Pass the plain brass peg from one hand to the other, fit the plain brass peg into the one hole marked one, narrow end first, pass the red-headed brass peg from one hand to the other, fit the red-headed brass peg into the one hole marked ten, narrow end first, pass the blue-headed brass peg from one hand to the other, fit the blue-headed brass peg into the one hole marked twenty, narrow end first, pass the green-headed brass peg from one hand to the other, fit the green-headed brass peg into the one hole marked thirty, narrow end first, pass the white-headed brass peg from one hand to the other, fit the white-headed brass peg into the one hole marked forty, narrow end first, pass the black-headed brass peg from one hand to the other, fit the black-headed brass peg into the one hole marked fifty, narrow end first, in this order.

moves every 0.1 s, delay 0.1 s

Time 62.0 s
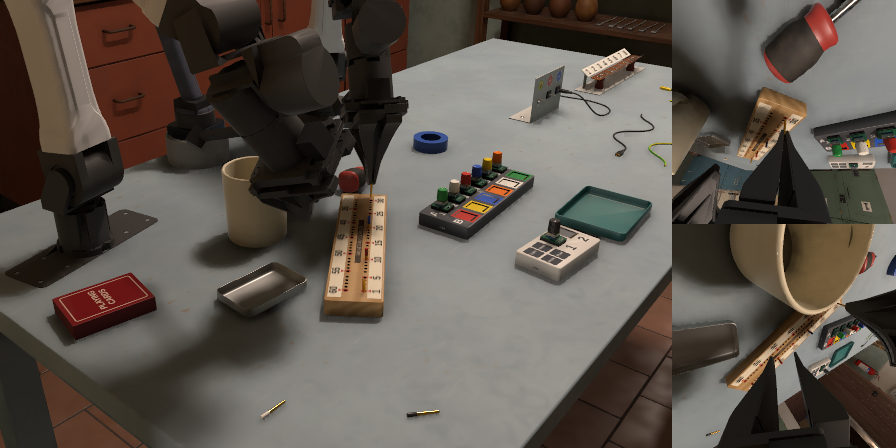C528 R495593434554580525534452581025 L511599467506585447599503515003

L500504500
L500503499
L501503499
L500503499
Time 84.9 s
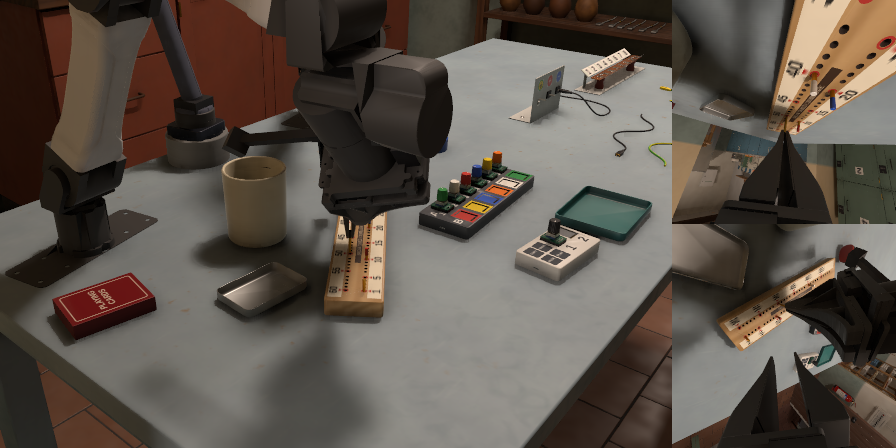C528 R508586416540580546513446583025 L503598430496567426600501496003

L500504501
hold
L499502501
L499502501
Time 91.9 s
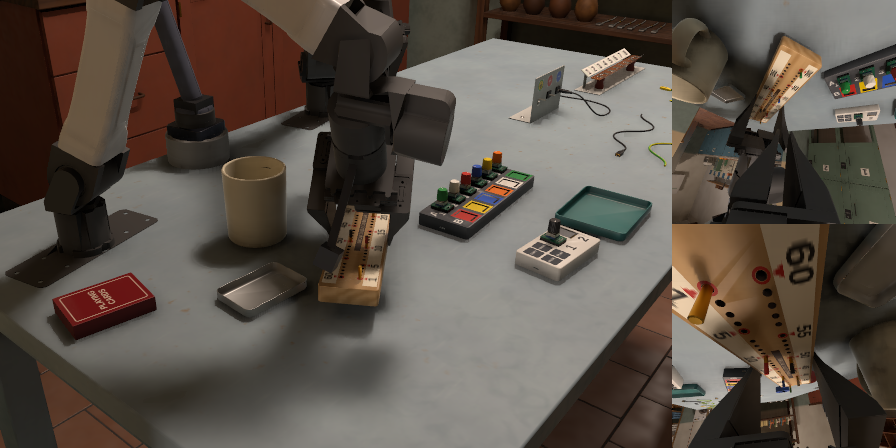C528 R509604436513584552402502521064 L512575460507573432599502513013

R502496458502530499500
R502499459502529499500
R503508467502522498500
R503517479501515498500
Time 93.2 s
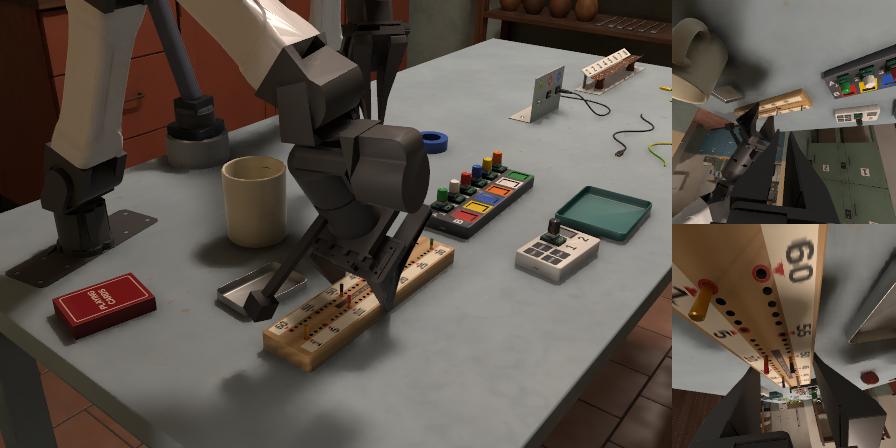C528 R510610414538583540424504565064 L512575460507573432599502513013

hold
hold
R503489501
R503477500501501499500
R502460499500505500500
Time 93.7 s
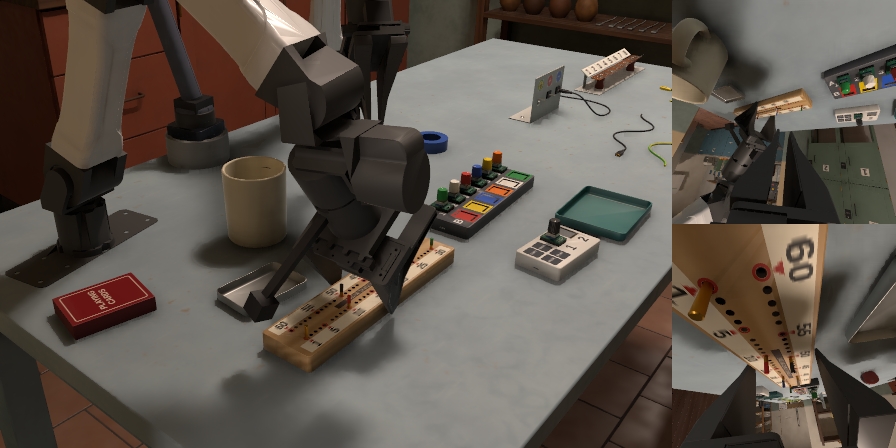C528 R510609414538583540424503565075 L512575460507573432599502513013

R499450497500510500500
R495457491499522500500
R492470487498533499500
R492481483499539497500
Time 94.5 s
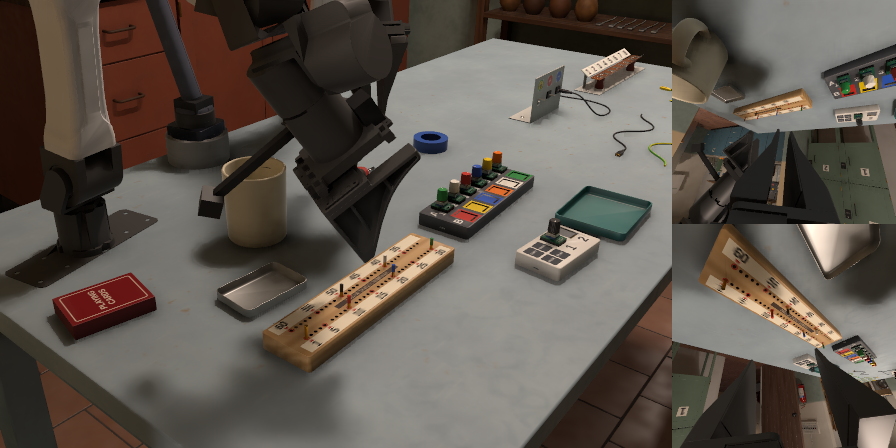C528 R507587406558581507480506598075 L512575460507573432599502513013

R498492493503521493500
R499494495502514495500
R500496497501508497500
R500498499500504498500
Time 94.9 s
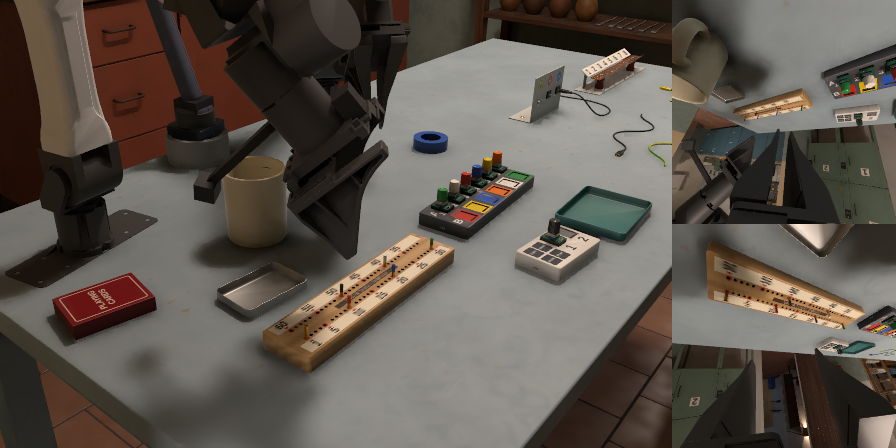C528 R506584404565575492509503600075 L512575460507573432599502513013

R500499499
hold
hold
hold
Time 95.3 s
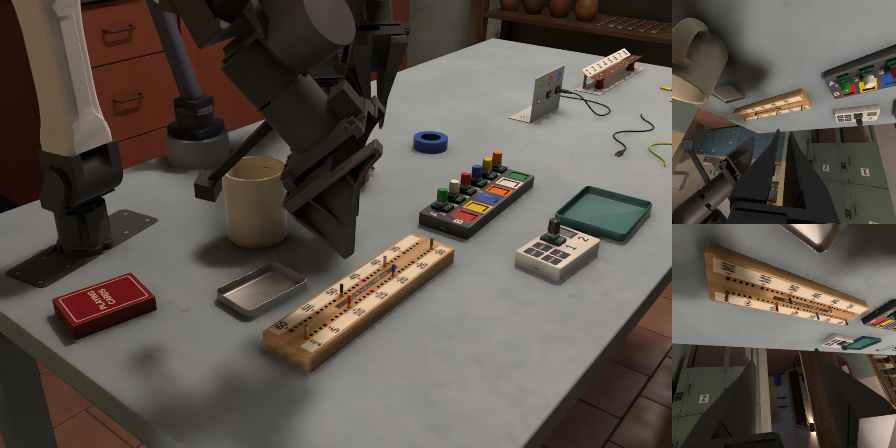C528 R506584404566574490512503599075 L512575460507573432599502513013

hold
hold
hold
hold
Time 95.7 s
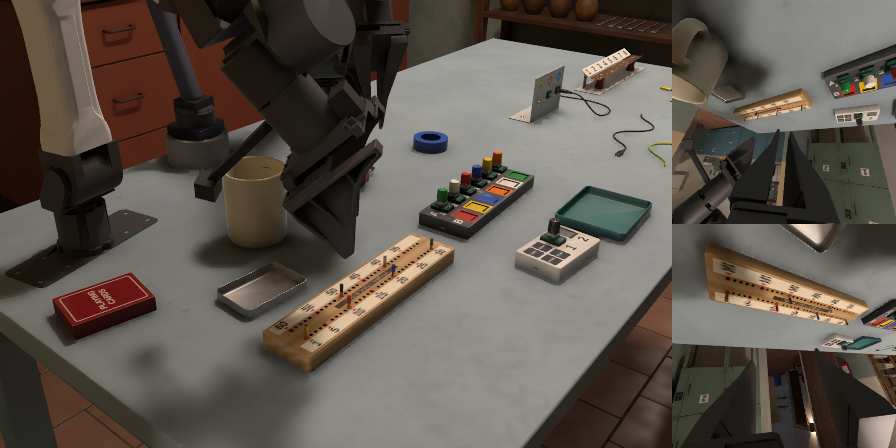C528 R506584404566574490512503599075 L512575460507573432599502513013

hold
hold
hold
hold
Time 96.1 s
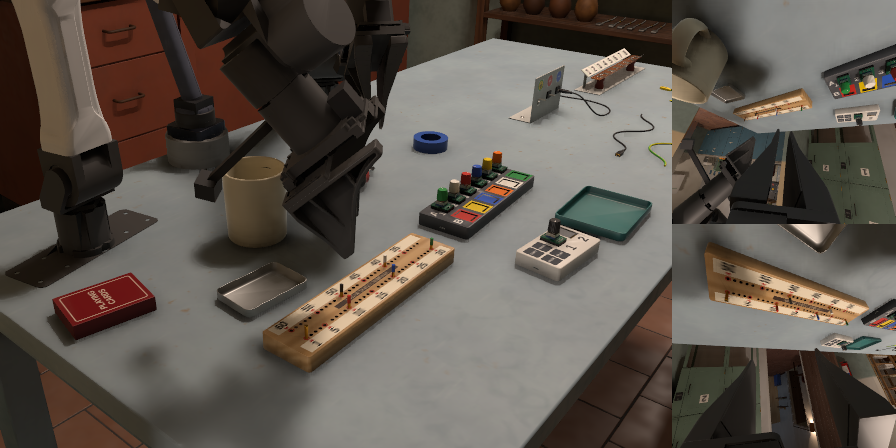C528 R506584404566574490512503599075 L512575460507573432599502513013

done
